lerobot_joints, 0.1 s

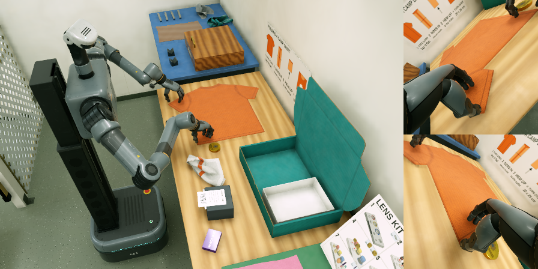R joints 32 53 -57 121 32 -58 39, 508 -72 31, -1 0 -100, 83 56 -1, 47, tips 17 14 124, 26 77 125, 6 79 125, -15 79 121. L joints -15 84 -23 138 27 -44 53, 424 273 36, -2 0 -100, -97 23 2, 47, tips 17 -14 124, 26 -77 125, 6 -79 125, -15 -78 121. Torso joints 636. Base. Camera 311 -1286 1214, 12 72 -69, 97 -22 -6
{"right_j1.pos": 31.5, "right_j2.pos": 53.5, "right_j3.pos": -57.3, "right_j4.pos": 121.5, "right_j5.pos": 32.3, "right_j6.pos": -57.7, "right_j7.pos": 39.2, "right_grip.pos": 49, "right_thumb_x.pos": 16.8, "right_thumb_y.pos": 14.0, "right_thumb_z.pos": 123.6, "right_index_x.pos": 26.2, "right_index_y.pos": 76.6, "right_index_z.pos": 124.6, "right_middle_x.pos": 5.6, "right_middle_y.pos": 78.9, "right_middle_z.pos": 124.6, "right_ring_x.pos": -15.4, "right_ring_y.pos": 78.8, "right_ring_z.pos": 121.1, "left_j1.pos": -14.7, "left_j2.pos": 83.6, "left_j3.pos": -23.5, "left_j4.pos": 137.6, "left_j5.pos": 27.1, "left_j6.pos": -44.0, "left_j7.pos": 53.2, "left_grip.pos": 49, "left_thumb_x.pos": 16.9, "left_thumb_y.pos": -14.3, "left_thumb_z.pos": 123.7, "left_index_x.pos": 26.2, "left_index_y.pos": -76.6, "left_index_z.pos": 124.6, "left_middle_x.pos": 5.6, "left_middle_y.pos": -79.0, "left_middle_z.pos": 124.6, "left_ring_x.pos": -15.4, "left_ring_y.pos": -78.4, "left_ring_z.pos": 121.0, "t1.pos": 635.8, "forward.pos": 0.0, "left.pos": 0.0, "turn_left.pos": 0.0}

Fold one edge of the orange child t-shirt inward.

{"right_j1.pos": 31.3, "right_j2.pos": 53.2, "right_j3.pos": -57.5, "right_j4.pos": 121.0, "right_j5.pos": 31.9, "right_j6.pos": -57.3, "right_j7.pos": 39.2, "right_grip.pos": 41, "right_thumb_x.pos": 16.8, "right_thumb_y.pos": 18.0, "right_thumb_z.pos": 123.6, "right_index_x.pos": 26.4, "right_index_y.pos": 73.7, "right_index_z.pos": 124.6, "right_middle_x.pos": 5.6, "right_middle_y.pos": 73.9, "right_middle_z.pos": 124.6, "right_ring_x.pos": -15.4, "right_ring_y.pos": 73.8, "right_ring_z.pos": 121.1, "left_j1.pos": -15.3, "left_j2.pos": 82.7, "left_j3.pos": -23.8, "left_j4.pos": 137.2, "left_j5.pos": 25.4, "left_j6.pos": -43.6, "left_j7.pos": 53.3, "left_grip.pos": 42, "left_thumb_x.pos": 16.9, "left_thumb_y.pos": -18.1, "left_thumb_z.pos": 123.7, "left_index_x.pos": 26.4, "left_index_y.pos": -73.7, "left_index_z.pos": 124.6, "left_middle_x.pos": 5.6, "left_middle_y.pos": -73.9, "left_middle_z.pos": 124.5, "left_ring_x.pos": -15.4, "left_ring_y.pos": -74.0, "left_ring_z.pos": 121.0, "t1.pos": 635.9, "forward.pos": -0.2, "left.pos": 0.0, "turn_left.pos": 0.0}
